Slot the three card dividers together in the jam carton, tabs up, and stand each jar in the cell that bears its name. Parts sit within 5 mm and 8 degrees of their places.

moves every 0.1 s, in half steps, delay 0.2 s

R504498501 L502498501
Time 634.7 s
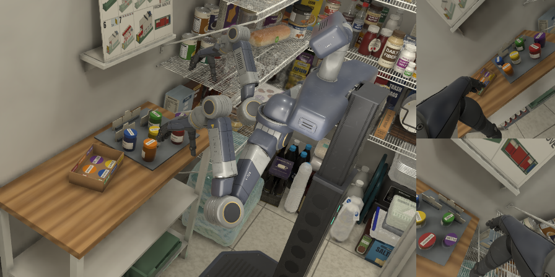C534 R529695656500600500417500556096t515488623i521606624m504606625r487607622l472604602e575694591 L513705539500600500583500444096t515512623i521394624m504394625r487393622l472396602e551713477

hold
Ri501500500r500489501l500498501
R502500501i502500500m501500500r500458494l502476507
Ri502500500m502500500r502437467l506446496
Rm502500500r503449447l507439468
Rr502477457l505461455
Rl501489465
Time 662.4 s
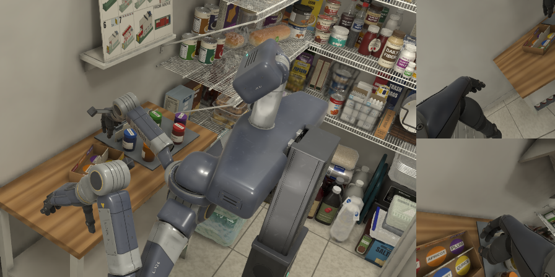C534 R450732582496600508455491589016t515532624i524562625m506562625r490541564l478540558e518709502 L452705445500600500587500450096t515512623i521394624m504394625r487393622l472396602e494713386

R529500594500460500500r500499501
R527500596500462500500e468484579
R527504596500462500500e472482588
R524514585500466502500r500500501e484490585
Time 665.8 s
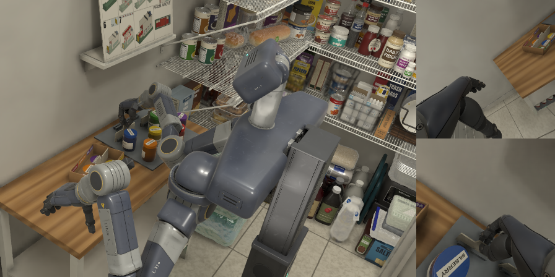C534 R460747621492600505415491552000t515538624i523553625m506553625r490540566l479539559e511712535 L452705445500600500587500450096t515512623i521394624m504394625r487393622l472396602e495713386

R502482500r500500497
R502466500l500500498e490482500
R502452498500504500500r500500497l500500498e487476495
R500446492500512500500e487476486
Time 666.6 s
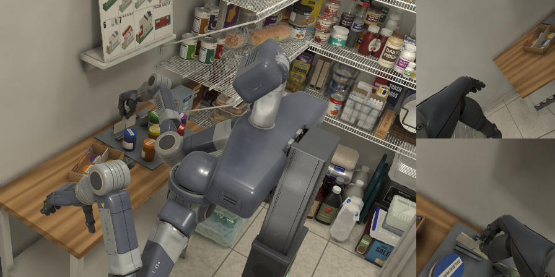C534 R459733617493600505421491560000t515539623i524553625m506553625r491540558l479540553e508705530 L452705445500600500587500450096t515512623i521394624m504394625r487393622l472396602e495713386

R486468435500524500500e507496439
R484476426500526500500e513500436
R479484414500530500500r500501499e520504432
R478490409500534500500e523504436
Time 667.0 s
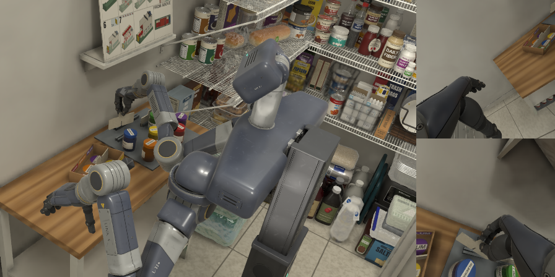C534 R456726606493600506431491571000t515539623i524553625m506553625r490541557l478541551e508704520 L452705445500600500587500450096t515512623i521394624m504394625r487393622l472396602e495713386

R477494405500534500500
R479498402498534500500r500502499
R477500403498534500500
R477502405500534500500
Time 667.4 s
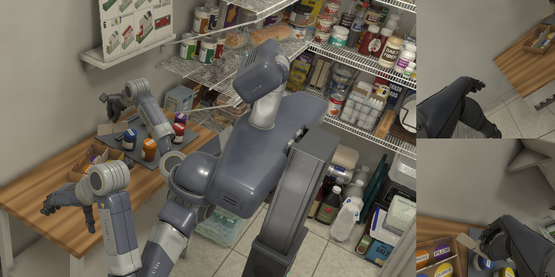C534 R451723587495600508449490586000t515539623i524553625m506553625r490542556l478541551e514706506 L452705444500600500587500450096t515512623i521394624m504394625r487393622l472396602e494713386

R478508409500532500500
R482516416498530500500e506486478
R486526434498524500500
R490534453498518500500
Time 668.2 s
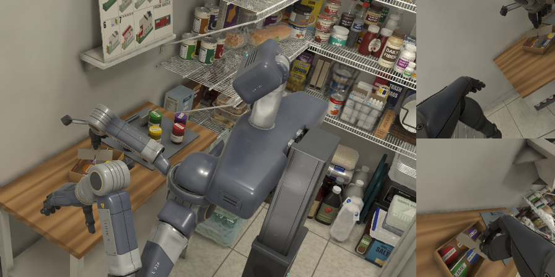C534 R443731554498600509486491599000t515539623i524553625m506553625r490543556l478541551e519705496 L452705444500600500587500450096t515512623i521394624m504394625r487393622l472396602e494713386

hold
hold
R504502499500498500500
R502508498500496500500
R502512500500496500500
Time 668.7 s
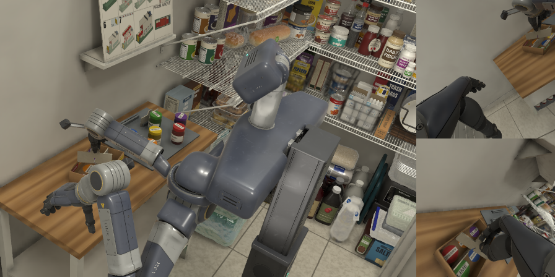C534 R443733554499600509488491599000t515539623i524553625m506553625r490543556l478541551e519706497 L452705445500600500587500450096t515512623i521394624m504394625r487393622l472396602e494713386

R504514501
R504514501
R502512500500502500500
R502508500500514500500
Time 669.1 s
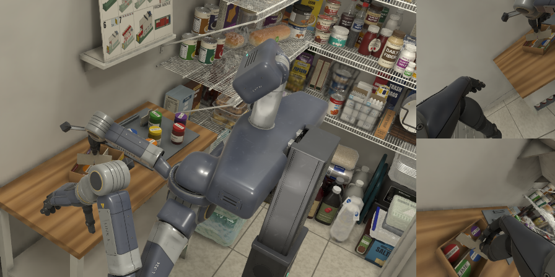C534 R443736554499600509486491599000t515539623i524553625m506553625r490543556l478541551e520708497 L452705445500600500587500450096t515512623i521394624m504394625r487393622l472396602e494713386

R502504502500526500500
R502502502500532500500
R502502502500534500500t500511496
R502500502500532500500
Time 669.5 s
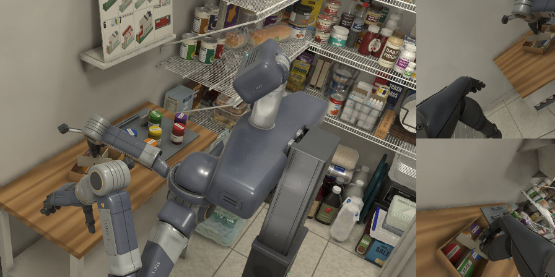C534 R443738554500600510496490599000t515539623i524553625m506553625r490543556l478541551e518707498 L452705445500600500587500450096t515512623i521394624m504394625r487393622l472396602e494713386

R502502502500530500500
R502506502500518500500
R502508502e495492503
R504510499500498500500e503500495
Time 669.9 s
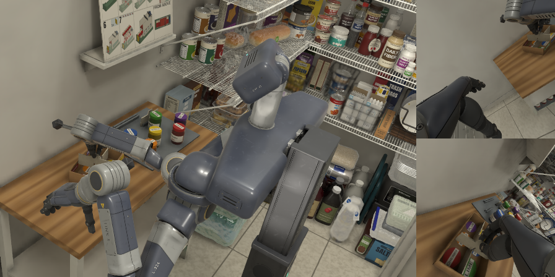C534 R443739554502600510520490598000t515539623i524553625m506553625r490543556l478541551e513702503 L452705445500600500587500450096t515512623i521394624m504394625r487393622l472396602e494713386

R504510499500496500500
R504508499
hold
hold
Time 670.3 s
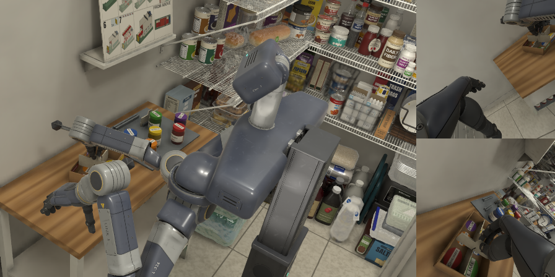C534 R443741554503599510521490597000t515539623i524553625m506553625r490543556l478541551e513702503 L452705444500600500587500450096t515512623i521394624m504394625r487393622l472396602e494713386

R502500502
hold
R502502502498500500500
R502506502496502501500
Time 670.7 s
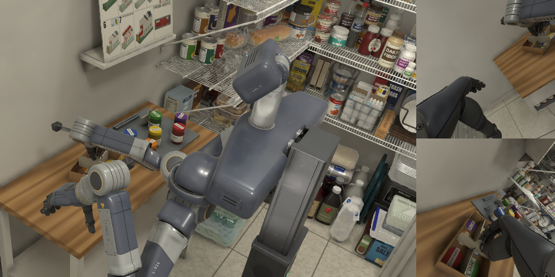C534 R443741554503599510521490597000t515539623i524553625m506553625r490543556l478541551e513702503 L452705445500600500587500450096t515512623i521394624m504394625r487393622l472396602e494713386

R502508502
R502510502
R502512502
R502510502
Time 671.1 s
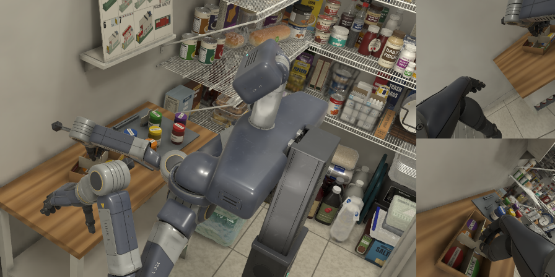C534 R443742554502600508522492597000t515539623i524553625m506553625r490543556l478541551e512702504 L452705445500600500587500450096t515512623i521394624m504394625r487393622l472396602e494713386

R502510502
R504512501
R504512501
R502512500
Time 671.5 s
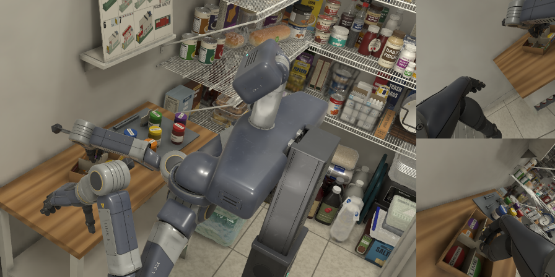C534 R443745554503600508521492597000t515539623i524553625m506553625r490543556l478541551e513702504 L452705445500600500587500450096t515512623i521394624m504394625r487393622l472396602e494713386

R502512500
R502512502
R502510502
R504510501
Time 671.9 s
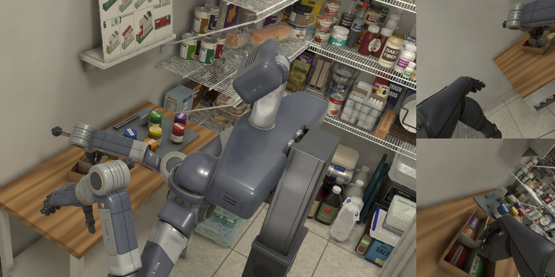C534 R443748554503600508521491597000t515539623i524553625m506553625r490543556l478541551e513704505 L452705445500600500587500450096t515512623i521394624m504394625r487393622l472396602e494713386

R504508501
R502504500
R502502500
hold
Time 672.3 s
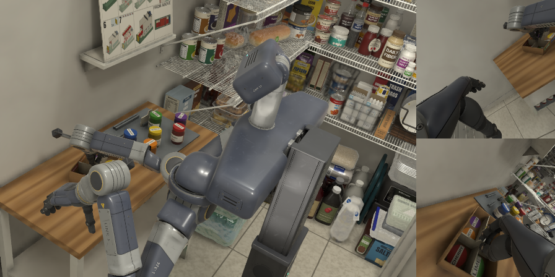C534 R443749554502600508521491597000t514539623i524552625m506553625r490543556l478541551e513704505 L452705444500600500587500450096t515512623i521394624m504394625r487393622l472396602e494713386

hold
hold
Rt500495500i500499500m500499500l501500500
Rt500496499i500499500m500499500
Rt501496499i500500499
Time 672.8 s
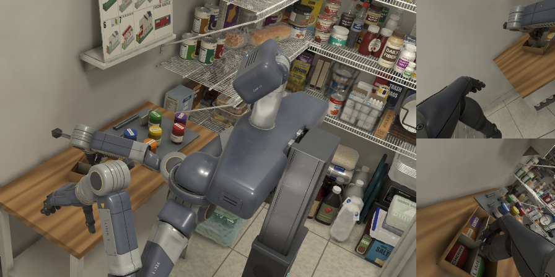C534 R443749554502600508521491597000t514539623i524553625m506553625r490543556l478541551e513704505 L452705445500600500587500450096t515512623i521394624m504394625r487393622l472396602e494713386

Rt500495500i500500499
Rt500496500i500501500m500501500
Rt499499501i500500501m500501500
Rt500502501
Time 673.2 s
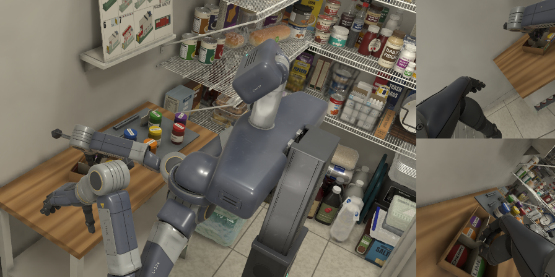C534 R443749554503600508521492597005t514532623i524553624m506552625r490543556l479541551e513704505 L452705445500600500587500450096t515512623i521394624m504394625r487393622l472396602e494713386

Rt500502501
hold
hold
R504480501t501499500i500508500m501508500r500497507l500498506
R505464503500498500500t501497500i500510500m501510500
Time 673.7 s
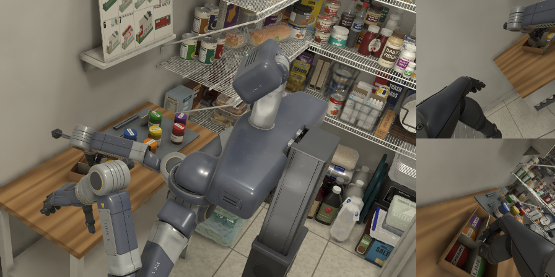C534 R443749554503600508521492597004t514533624i524553625m506553625r490543556l479541551e513704505 L452705444500600500587500450096t515512623i521394624m504394625r487393622l472396602e494713386

R510454516500492500500
R515456533498486502500r500500502e509502484
R525468558499478504500r500500502l500500502e515516486
R534480581499472504500r500500502e518528496
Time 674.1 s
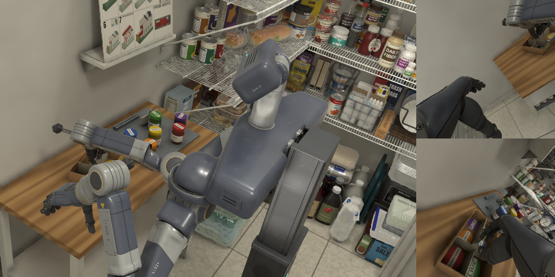C534 R444742556502600508518492598016t515531624i524562625m507562625r490540562l479539556e514704503 L452705444500600500587500450096t515512623i521394624m504394625r487393622l472396602e494713386

R539490596499468504500r500500502l500500502
R542496601499466504500r500500502l500500502
R543498603499464504500
R542498601499462504500e496514528
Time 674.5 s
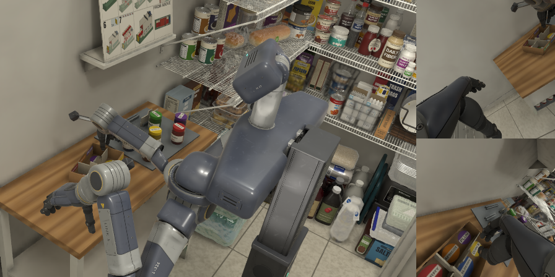C534 R449738571498600506500494600017t515531624i524562625m507563625r490540564l478539558e517708502 L452705444500600500587500450096t515512623i521394624m504394625r487393622l472396602e494713386

R542498601499462504500e489506535
R540498600499462506500e483504547
R540500598499464506500e480502560
R542502597499464504500e477496573
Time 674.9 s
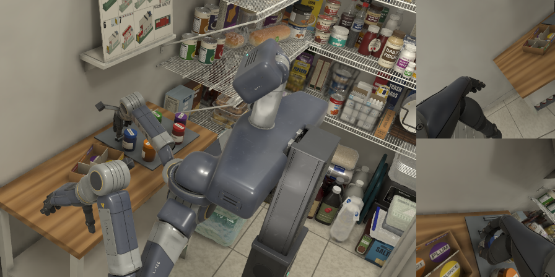C534 R458738593493600503473495596017t515531624i524562625m507563625r490540566l478539560e516712509 L452705445500600500587500450096t515512623i521394624m504394625r487393622l472396602e495713386

R540500598499462504500e477492585
R540498598499462506500e480488598
R540498600499462506500e487484609
R542500601499462506500e495478620
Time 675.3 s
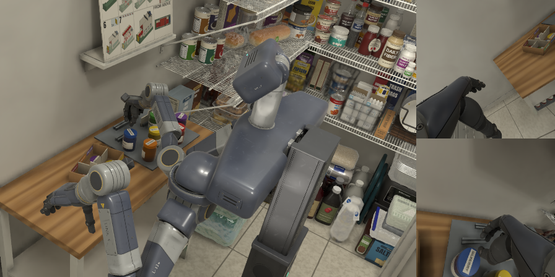C534 R467738617488599499445494583017t515531624i524562625m507563625r490540566l478539560e510711530 L452705445500600500587500450096t515512623i521394624m504394625r487393622l472396602e495713386

R541500604499464504500e505472626
R540498602499466504500e518468629
R538498592499470504500e528466619
R533500579499476504500
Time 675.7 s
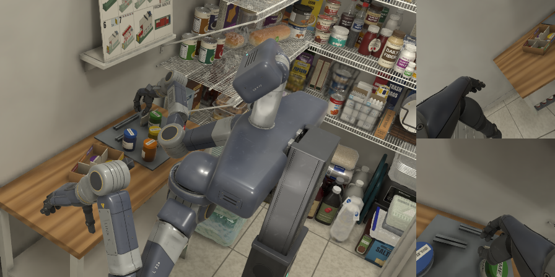C534 R474738637486599495427493567017t515531624i524562625m507563625r490540566l478539560e510707550 L452705445500600500587500450096t515512623i521394624m504394625r487393622l472396602e495713386

R524506554501484504500
R517512531500492502500
R507508513
hold
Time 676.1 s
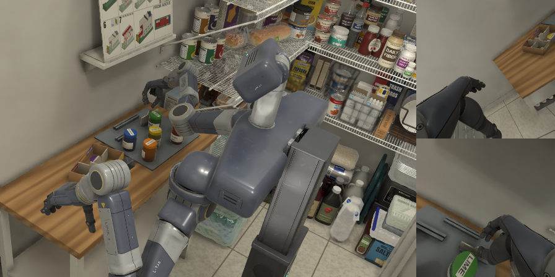C534 R480739654485598491415492553017t515531624i524562625m507563625r490540566l478539560e517700572 L452705445500600500587500450096t515512623i521394624m504394625r487393622l472396602e495713386

hold
hold
hold
hold
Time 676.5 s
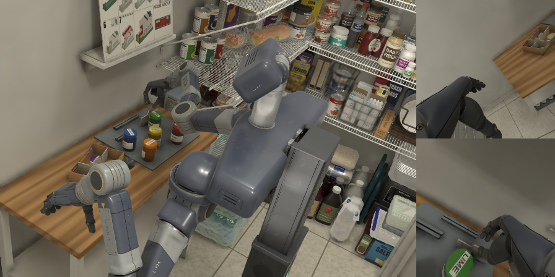C534 R481740655485598491415492552017t515531624i524562625m507563625r490540566l478539560e518700574 L452705445500600500587500450096t515512623i521394624m504394625r487393622l472396602e495713386

R502500498
hold
R502500498
hold
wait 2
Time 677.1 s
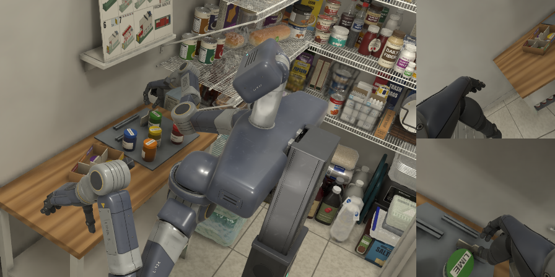C534 R481740655485598491415492552017t515531624i524562625m507563625r490540566l478539560e518700573 L452705445500600500587500450096t515512623i521394624m504394625r487393622l472396602e495713386

R502512500
R502524500
R502526500
R502522500
R502520500
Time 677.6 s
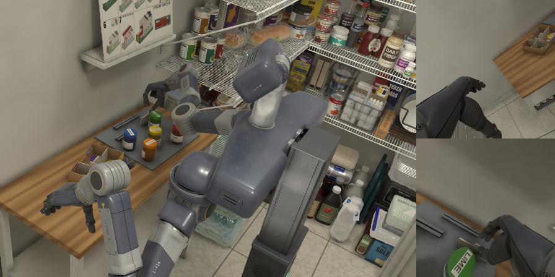C534 R481743655485598491415492552017t515531624i524562625m507563625r490540566l478539560e519702573 L452705445500600500587500450096t515512623i521394624m504394625r487393622l472396602e495713386

R502516500
R502508498
hold
hold
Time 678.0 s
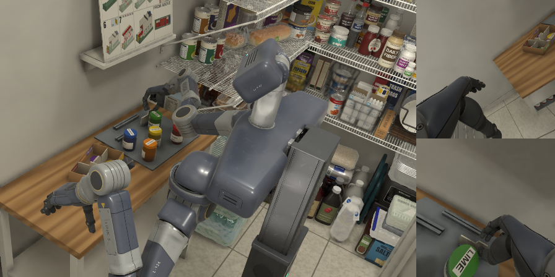C534 R481747655485598491415492552017t515531624i524562625m507563625r490540566l478539560e519703573 L452705445500600500587500450096t515512623i521394624m504394625r487393622l472396602e495713386

R502500500
Rt500503500i500496500m500497500
Rt500504500i500495500m500496500
Ri500495500m500496500
Rt500503500i500494500m500496500
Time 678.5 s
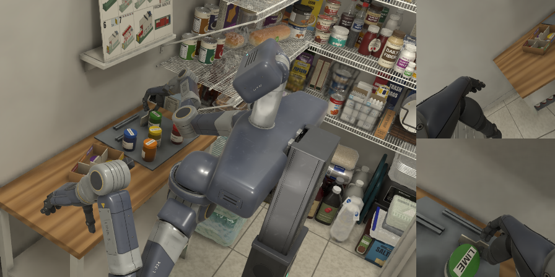C534 R481748655485598491415492552014t515532624i524561626m507561625r490540566l478539560e519704573 L452705445500600500587500450096t515512623i521394624m504394625r487393622l472396602e495713386

Rt500503500i500495500m500496500
Rt499503500i500494499m500496500
Rt499503500m500495500
Rt500504500i500497500m500495500
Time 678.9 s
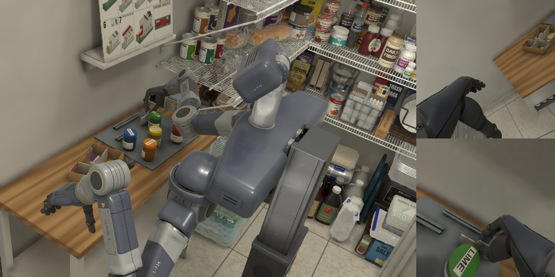C534 R481748655485598491415492552003t515536624i524553625m507556625r490540566l478539560e519704573 L452705445500600500587500450096t515512623i521394624m504394625r487393622l472396602e495713386

Rt500501500i499499500m499500500
Rt501507498i498496499m499499499r500500499l501500499
Rt501512495i498494497m499497497r500500497l501500497
Rt501513495i498493497m500495497
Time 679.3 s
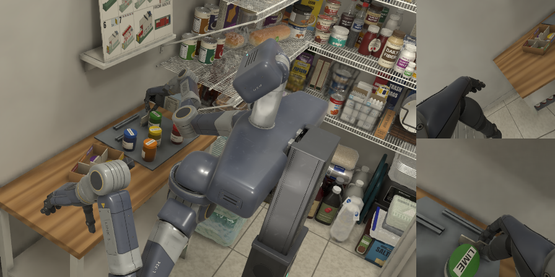C534 R481748655485598491415492552001t515537624i524552626m506553625r490540566l478539560e519704573 L452705445500600500587500450096t515512623i521394624m504394625r487393622l472396602e495713386

R502496500t501513495i498492496m500494497r500500497l501500497
R504482499i498492497r500500497l501500498
R502464498m499495498l500500498
R501450494500504502500r500500497l500500498
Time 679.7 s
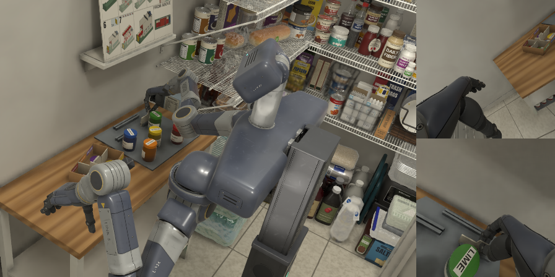C534 R481747655485598491415492552000t515539624i523552625m506552624r490540562l479539556e519703573 L452705445500600500587500450096t515512623i521394624m504394625r487393622l472396602e495713386

R500444490500510500500e480482484
R496444480500512500500r500501497l500501498e474482473
R489444468500514500500
R484450452500516500500
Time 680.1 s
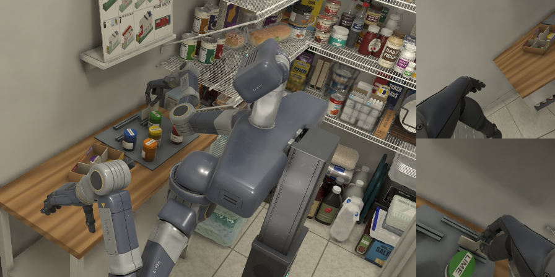C534 R481737654484598492418491556000t515539624i523552625m506553625r491540559l479539554e517701571 L452705445500600500587500450096t515512623i521394624m504394625r487393622l472396602e495713386

R477458440500518500500r499501498l500501498
R474468428500520500500
R471476420500522500500e477510413
R467484415500524498500e484512405
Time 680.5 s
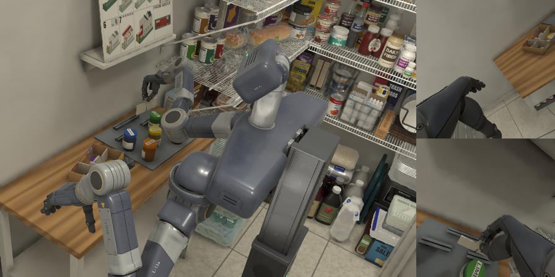C534 R476727643483598494425491566000t515539624i523552625m506553625r490542557l478541552e510700560 L452705445500600500587500450096t515512623i521394624m504394625r487393622l472396602e494713386

R466490409498524498500r500502499l500501500e493516401
R465494405498526500500e503520399
R465498405500526500500e511520401
R465500405500526500500e519518406
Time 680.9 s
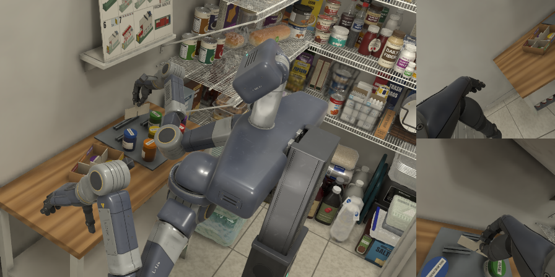C534 R467724621482598498441491580000t515539624i523552625m506553625r490543556l478542551e507705533 L452705445500600500587500450096t515512623i521394624m504394625r487393622l472396602e495713386

R463498406500528500500
R463500406498528500500
R463500406498526500500
R465500405500526498500
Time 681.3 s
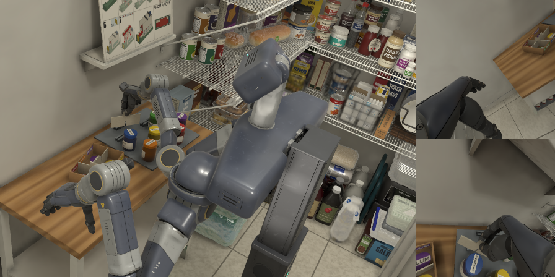C534 R460724603482598501456491589000t515539624i523552625m506553625r490543556l478542551e511708518 L452705444500600500587500450096t515512623i521394624m504394625r487393622l472396602e495713386

R465502405500526498500e521498446
R466508411498524500500e519496457
R469516421498522502500e518500470
R476528438500518500500
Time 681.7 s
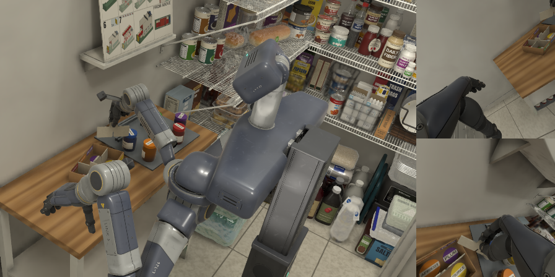C534 R452724582483598505474491596000t515539624i523552625m506553625r490543556l478542551e517709504 L452705445500600500587500450096t515512623i521394624m504394625r487393622l472396602e494713386

R484536454498514500500
R493534475498508500500
R498530490500504500500
R502516498500502500500
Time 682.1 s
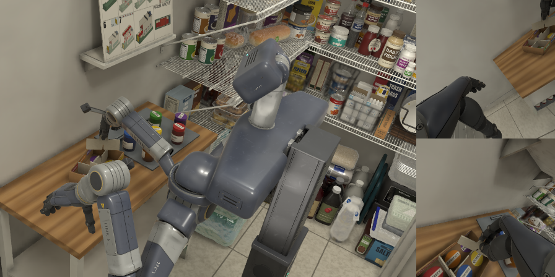C534 R447731569483598506486491599000t515539624i523552625m506553625r490543556l478542551e520711499 L452705444500600500587500450096t515512623i521394624m504394625r487393622l472396602e495713386

R502504500
hold
hold
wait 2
R505498503
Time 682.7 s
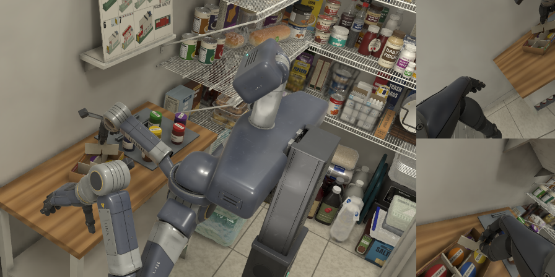C534 R446734569484598507487491599000t515539624i523552625m506553625r490543556l478542551e522712499 L452705445500600500587500450096t515512623i521394624m504394625r487393622l472396602e495713386

hold
hold
hold
R502504500500506502500
R502508500501510504500
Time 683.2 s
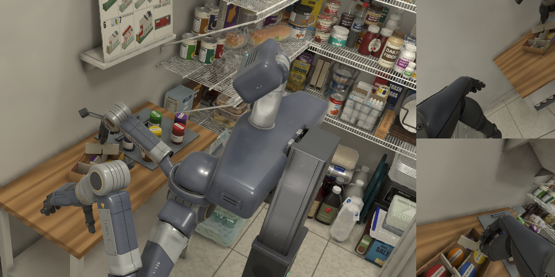C534 R447734569483598507487491599000t515539624i523552625m506553625r490543556l478542551e522712499 L452705445500600500587500450096t515512623i521394624m504394625r487393622l472396602e495713386

R502512500
R502514500
R504514499t501512496i498492497
R504512501500504500500
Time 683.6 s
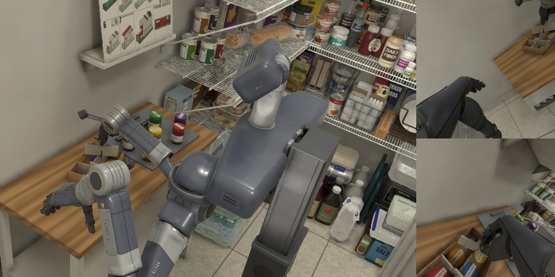C534 R446736569482598508492491599000t515539624i523552625m506553625r490543556l478542551e522714500 L452705445500600500587500450096t515512623i521394624m504394625r487393622l472396602e495713386

R502508502500514500500
R502504500500526500500
R502502500500532500500
R502502500500534500500
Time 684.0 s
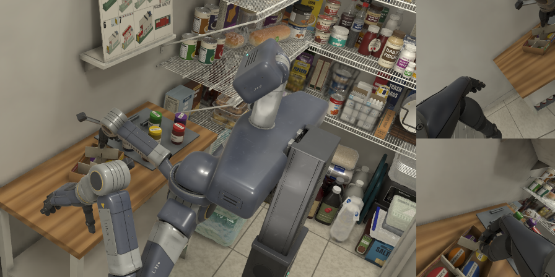C534 R446738569483598510502491600000t514538624i523551625m506553625r490543556l478542551e521713501 L452705445500600500587500450096t515512623i521394624m504394625r487393622l472396602e495713386

R502502502500532500500e475474509
R502502500500530500500
R502506500500518500500
R502508502
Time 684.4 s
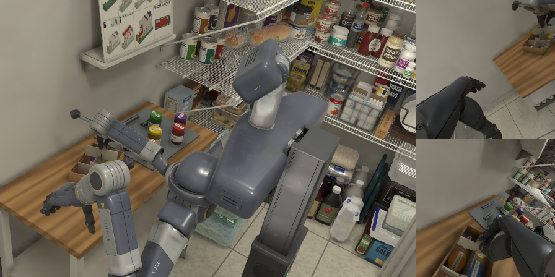C534 R446739569486598513523491597000t514538624i523551625m506553625r490543556l478542551e518710502 L452705445500600500587500450096t515512623i521394624m504394625r487393622l472396602e495713386

R504510501500498500500
R504512501500496500500
hold
R502504500
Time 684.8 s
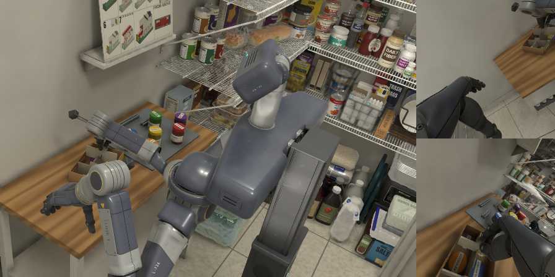C534 R446741569486598514527490596000t514538624i523551625m506553624r490543556l478542551e517709503 L452705444500600500587500450096t515512623i521394624m504394625r487393622l472396602e494713386

hold
hold
hold
R502502502498502502500
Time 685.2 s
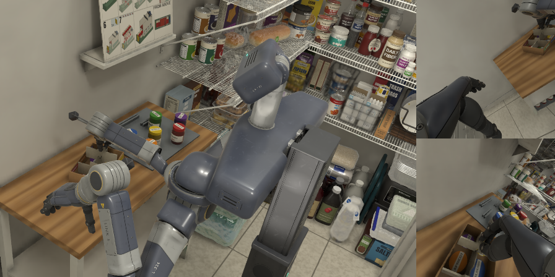C534 R446742569486598514527490596000t514538624i523551625m506553624r490543556l478542551e517710503 L452705445500600500587500450096t515512623i521394624m504394625r487393622l472396602e494713386

R502506502498504502500
R502508502498504500500
R502510500
R502510502496500501500
R505512503493500504500
